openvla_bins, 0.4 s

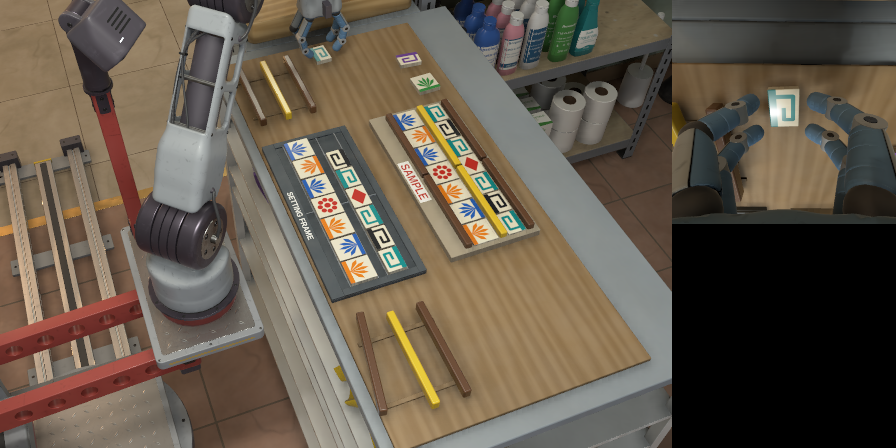R -36 -404 1795, 0 64 77, 92 -30 25, 46, tips 18 -31 146, 18 31 147, -18 31 147, -18 -31 147. Base. Camera 1165, 0 -64 -77

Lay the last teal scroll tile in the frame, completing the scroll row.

129 136 138 128 128 128 93 128 128 128 128 128 128 128 128 128 128 129 128 128 128 128
